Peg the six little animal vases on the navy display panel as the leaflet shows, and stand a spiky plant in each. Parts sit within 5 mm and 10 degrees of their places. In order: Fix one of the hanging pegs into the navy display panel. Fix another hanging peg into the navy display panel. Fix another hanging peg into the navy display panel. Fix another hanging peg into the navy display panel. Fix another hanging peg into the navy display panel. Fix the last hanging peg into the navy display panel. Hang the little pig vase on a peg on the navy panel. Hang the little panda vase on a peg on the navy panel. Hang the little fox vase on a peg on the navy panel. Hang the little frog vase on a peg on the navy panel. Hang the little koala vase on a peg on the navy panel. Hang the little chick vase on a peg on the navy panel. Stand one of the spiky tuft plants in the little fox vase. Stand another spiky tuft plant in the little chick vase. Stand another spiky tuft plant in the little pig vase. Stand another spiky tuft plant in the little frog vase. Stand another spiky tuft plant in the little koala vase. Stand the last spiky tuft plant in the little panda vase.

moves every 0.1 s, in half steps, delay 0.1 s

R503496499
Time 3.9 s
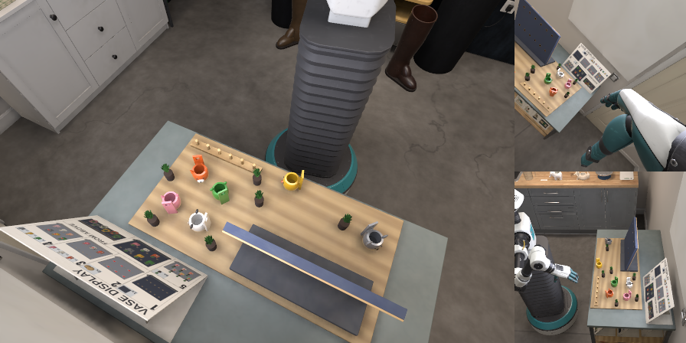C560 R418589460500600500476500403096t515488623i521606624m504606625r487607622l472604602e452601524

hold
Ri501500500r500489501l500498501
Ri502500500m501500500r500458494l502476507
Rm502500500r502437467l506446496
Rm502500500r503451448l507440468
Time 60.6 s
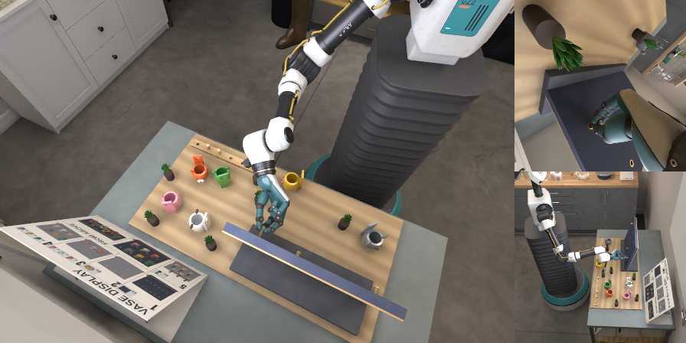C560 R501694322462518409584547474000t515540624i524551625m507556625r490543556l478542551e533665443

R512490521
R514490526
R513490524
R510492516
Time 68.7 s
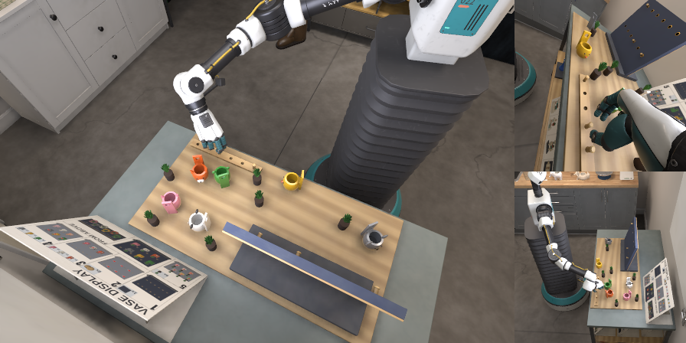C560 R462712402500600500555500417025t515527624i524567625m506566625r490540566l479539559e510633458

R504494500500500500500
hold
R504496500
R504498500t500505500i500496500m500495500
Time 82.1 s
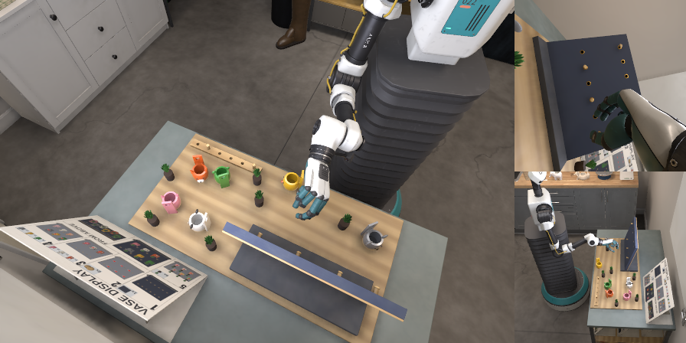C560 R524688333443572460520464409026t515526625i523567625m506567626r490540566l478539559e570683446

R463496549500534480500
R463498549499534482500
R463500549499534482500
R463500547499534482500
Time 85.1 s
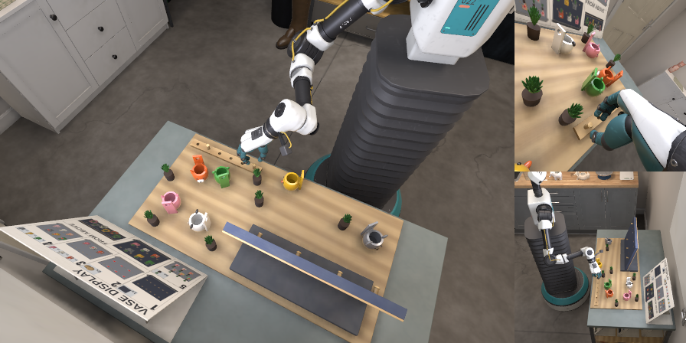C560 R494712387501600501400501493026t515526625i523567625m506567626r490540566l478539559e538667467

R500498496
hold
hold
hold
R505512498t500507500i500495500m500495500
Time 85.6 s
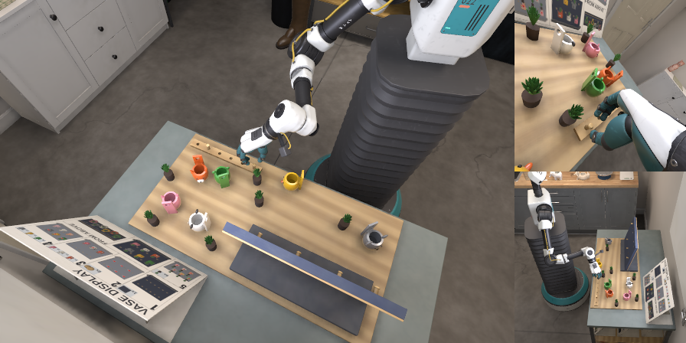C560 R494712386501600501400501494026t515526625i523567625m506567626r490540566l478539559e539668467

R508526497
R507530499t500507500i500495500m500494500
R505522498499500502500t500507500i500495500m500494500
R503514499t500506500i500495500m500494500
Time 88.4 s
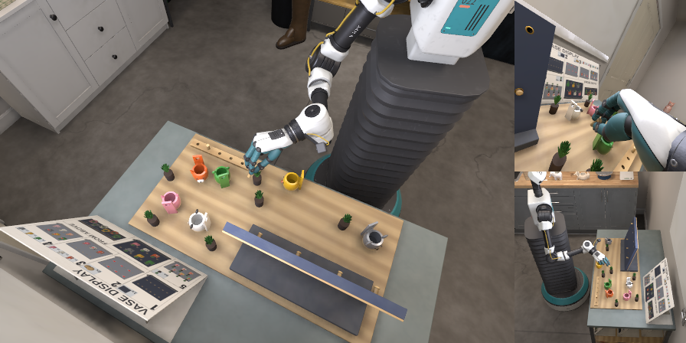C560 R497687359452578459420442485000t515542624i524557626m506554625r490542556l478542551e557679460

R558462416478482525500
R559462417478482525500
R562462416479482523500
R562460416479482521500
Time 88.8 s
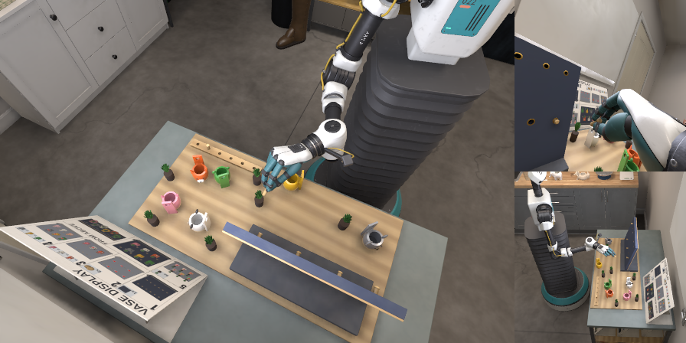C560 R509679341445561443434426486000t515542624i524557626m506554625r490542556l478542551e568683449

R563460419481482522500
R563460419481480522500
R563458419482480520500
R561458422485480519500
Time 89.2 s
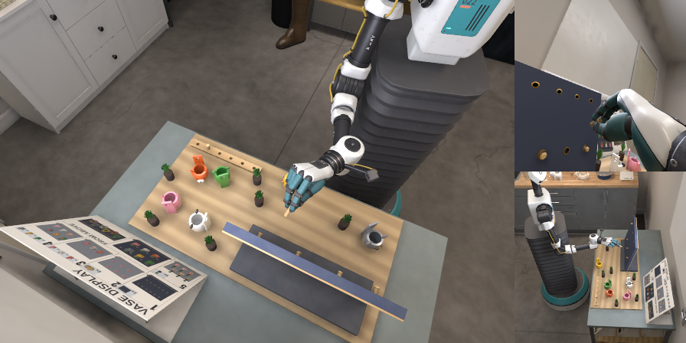C560 R522670323445543429448415489000t515542624i524557626m506554625r490542556l478542551e574683438

R561458424485480519500
R556460429485480519500
R550464437488482517500
R540470446489484515500
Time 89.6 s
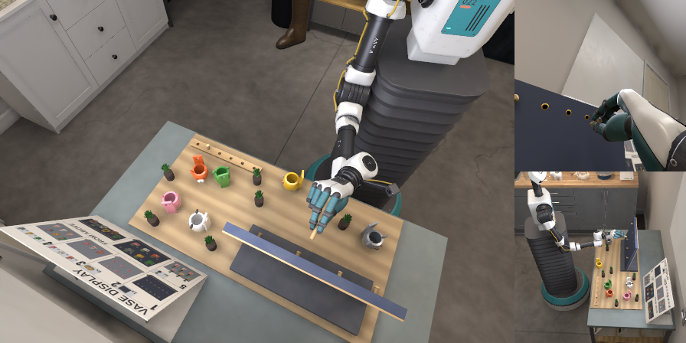C560 R533663309449530420460409491000t515542624i524557626m506554625r490542556l478542551e575681430

R523478453492488512500
R508490464494492508500
R502494481
R501496494
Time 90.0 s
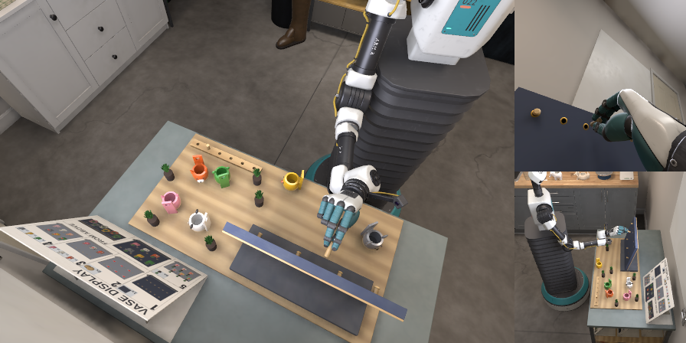C560 R537660299453522415468406493000t515542624i524557626m506554625r490542556l478542551e573678421

R502494501500498500500
hold
hold
hold
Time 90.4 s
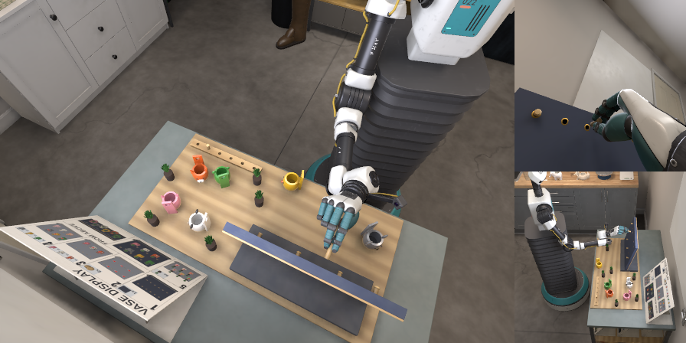C560 R537659299454523414468406493000t515542624i524557626m506554625r490542556l478542551e572678421

hold
R503498503
hold
R503496503
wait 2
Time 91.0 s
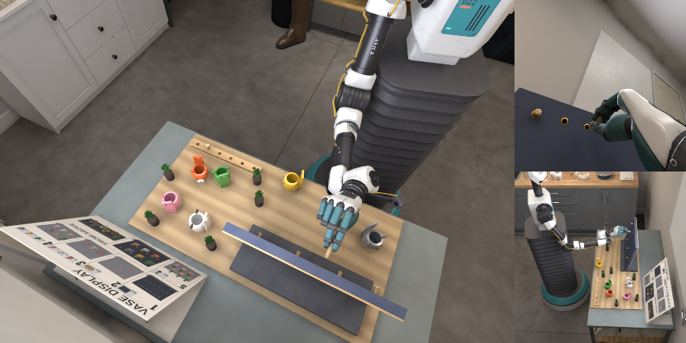C560 R537659300454523414468406493000t515542624i524557626m506554625r490542556l478542551e572678421

hold
R496498494503498497500
R492500488509494495500
R493500486507494494500
R498500490
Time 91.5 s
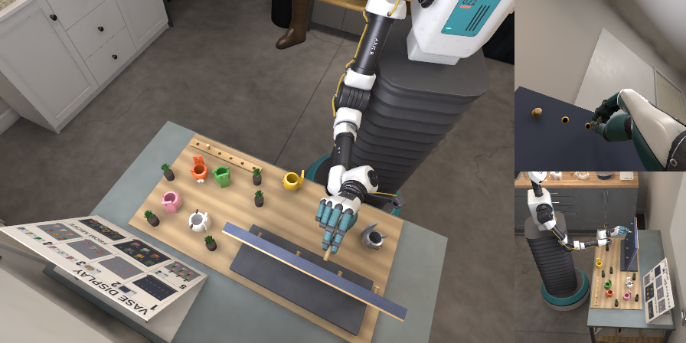C560 R536660298456526414466406489000t515542624i524557626m506554625r490542556l478542551e571678421

R498498495503500499500
R501496498
R503496499
hold
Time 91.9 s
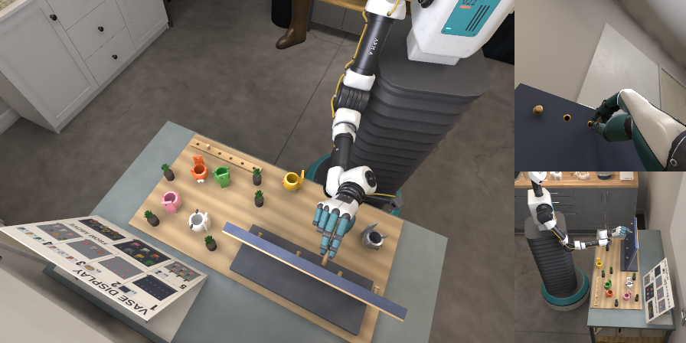C560 R535661296457529414465407487000t515542624i524557626m506554625r490542556l478542551e571677419

hold
hold
R502496501498498499500
R500496500497496501500
R498498499497496501500
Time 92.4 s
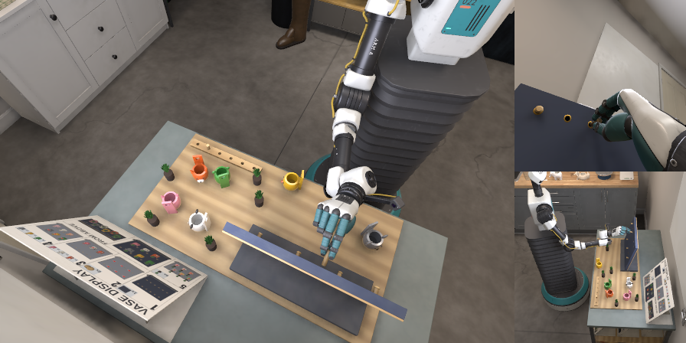C560 R535661296458528414465407487000t515542624i524557626m506554625r490542556l478542551e570677419

R497498497
R500498496
R500496496
R500498496
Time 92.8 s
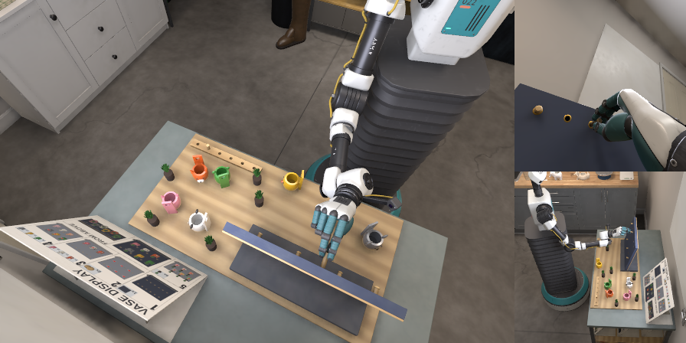C560 R534661295459527413465407487000t515542624i524557626m506554625r490542556l478542551e569676418

R500498496
R498500495
R497500492
R497498492
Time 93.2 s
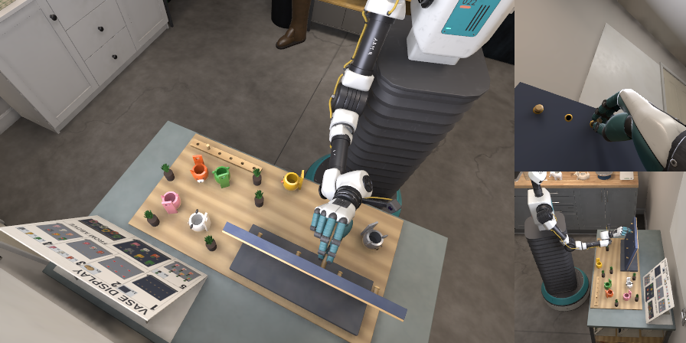C560 R534661293459527413465407487000t515542624i524557626m506554625r490542556l478542551e568675417

R497498492
R498498495
R504496502
hold
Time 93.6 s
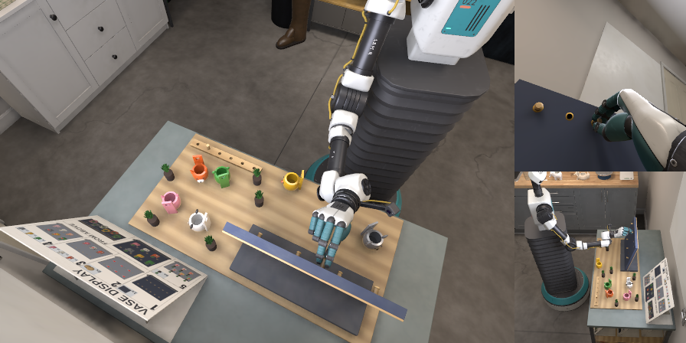C560 R533662292459527413465407487000t515542624i524557626m506554625r490542556l478542551e568675416

hold
hold
hold
hold
R503494503r500501500
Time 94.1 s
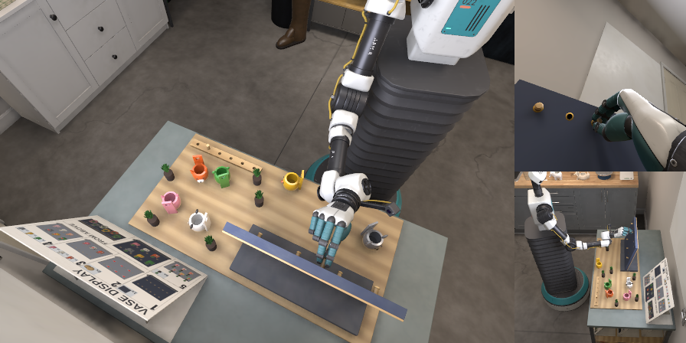C560 R533662292459527413465407487000t515542624i524557626m506554625r490542556l478542551e568675416

Rt501504498i499498498m500500499r500500501l500500501
Rt500494500i500504499m500507500r500499502
R505494504t500486500i500509500m501512500r500498505l501497505
R509492513t500485500i500509500m501512501r500498508l501498505
R512492521t500490500i499506500r500499507
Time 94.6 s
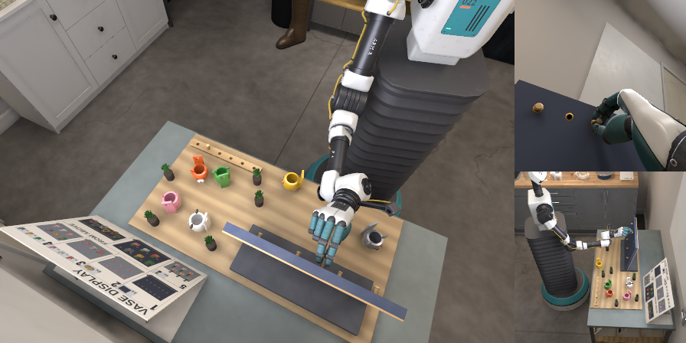C560 R533661293459527413465407487015t515533624i524563625m506563625r490541560l478540555e568675417

R512484523l500500502
R508476521l500500502
R501470512
R497466503l501500502
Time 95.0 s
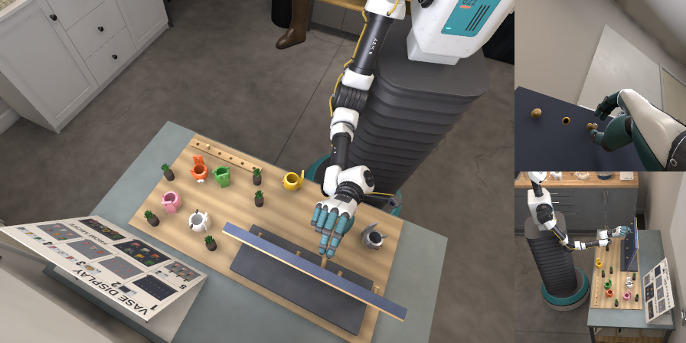C560 R535658297459527413465407487026t515526624i523567625m507567625r490540566l478539558e569677420

R495474496
R496486494
R497496492
R496498489
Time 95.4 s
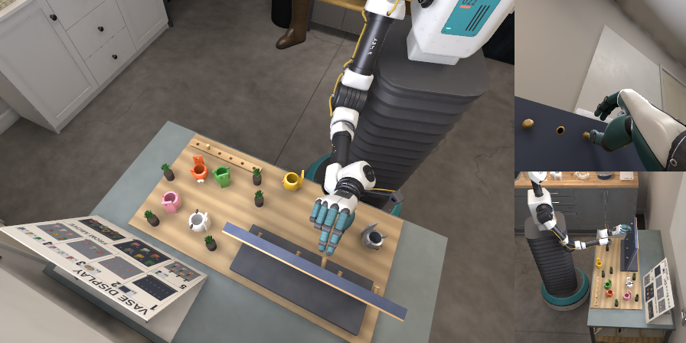C560 R533654296459527413465407487026t515526624i523567625m507567625r490540566l479539560e569676418

R494500489
R496500489
hold
R503498499
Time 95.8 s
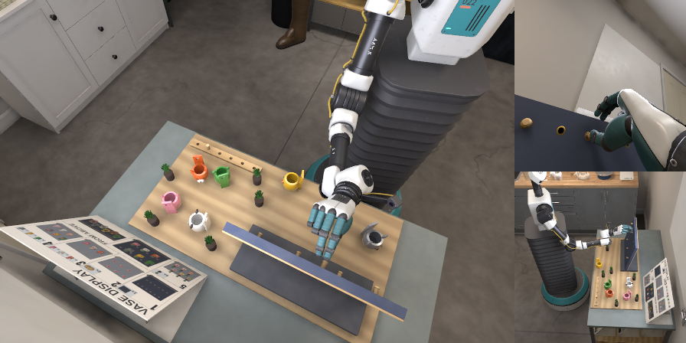C560 R532655293459527413465407487026t515526624i523567625m507567625r490540566l479539560e568675417

hold
hold
hold
hold
R502496514501502498500
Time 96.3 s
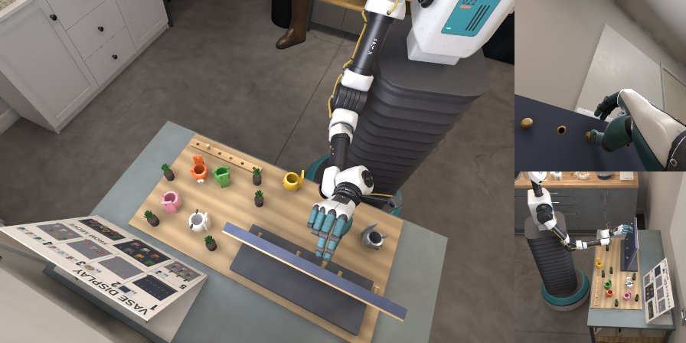C560 R532655293459527413465407487026t515527624i523567625m507567625r490540566l479539560e568675416

R501498531500506496500t500501501
R487508544500514489500
R467520553501520483500
R452530562501524478500t500500499
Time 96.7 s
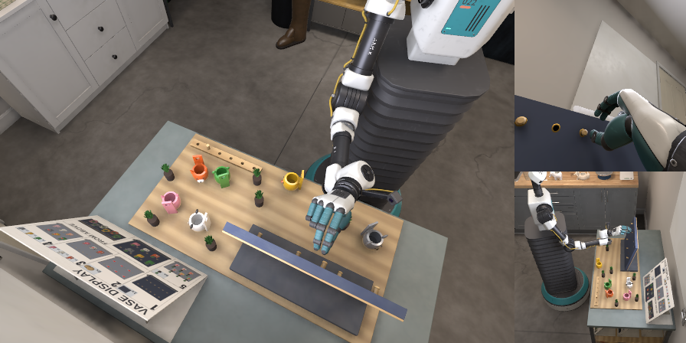C560 R530657300455530416459409489025t515527625i523567625m507567625r490540566l479539560e570678422

R442536570502528477500
R436536574504530477500t500499500
R436536574504530476500
R436534574506528476500
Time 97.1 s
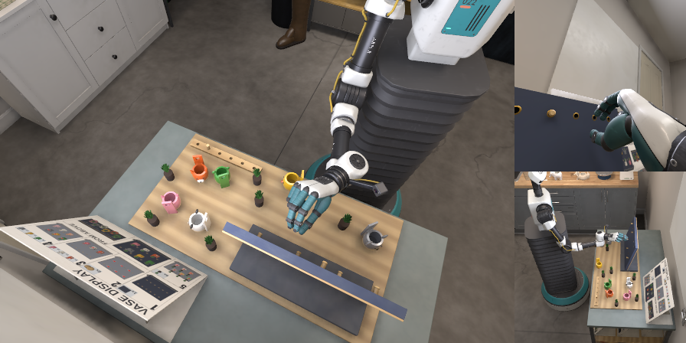C560 R519664313447539424445417496025t515527624i523567625m507567625r490540566l479539560e570680427

R436534574506528476500
R435532576506528476500
R435532576507530475500
R434532578510530474500
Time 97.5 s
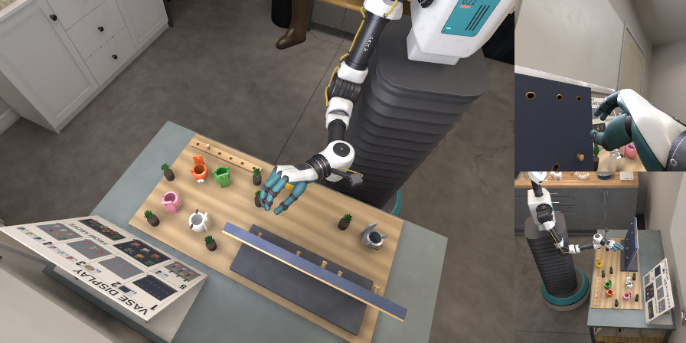C560 R505673329442551437431428505026t515526625i523567625m507567625r490540566l479539560e567681434

R437530577509528475500
R437530577509528475500
R437530577510528474500
R438528579511528472500
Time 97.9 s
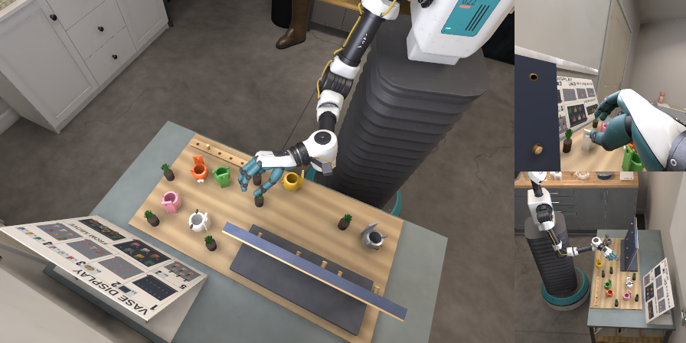C560 R490682347443567453420443517026t515526625i523567625m507567625r490540566l479539560e558679442

R440528578512528474500
R441526577512528474500
R443526577512526473500
R447524575512526473500
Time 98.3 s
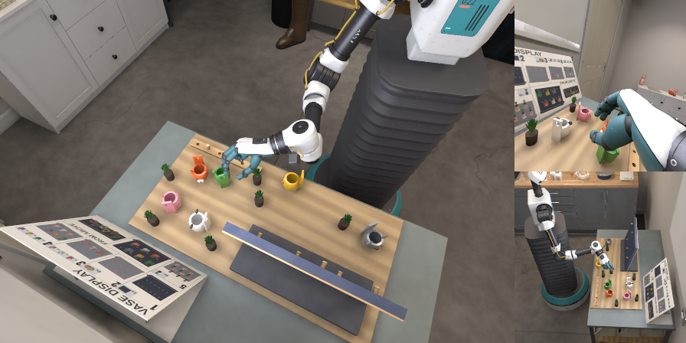C560 R479688362449579467414456527026t515526625i523567625m507567625r490540566l479539560e550676446

R448524575512526474500
R451524574512526474500
R453522571512526473500
R455524570512526473500
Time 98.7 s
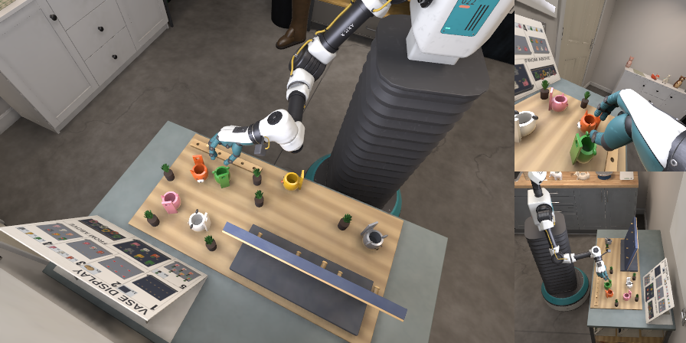C560 R467695380463591483413472541026t515526625i523567625m507567625r490540566l479539560e535667453

R457526571511526472500
R462530570511524472500
R463530567509524471500
R468532562509522471500
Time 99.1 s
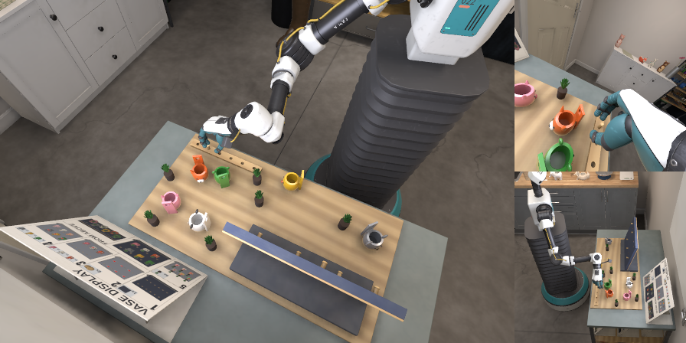C560 R459703395480598495418486555026t515526625i523567625m507567625r490540566l479539560e526658456

R473530556505520474500
R484530541503516479500
R490528526502512486500
R499518513501506492500
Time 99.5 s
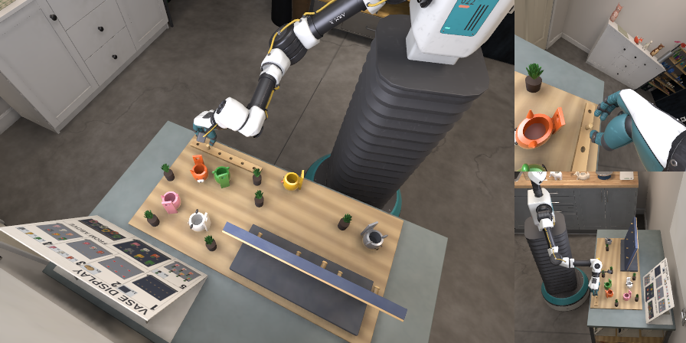C560 R454710406498600500424498565026t515526625i523567625m507567625r490540566l479539560e523655455

hold
hold
hold
hold
hold
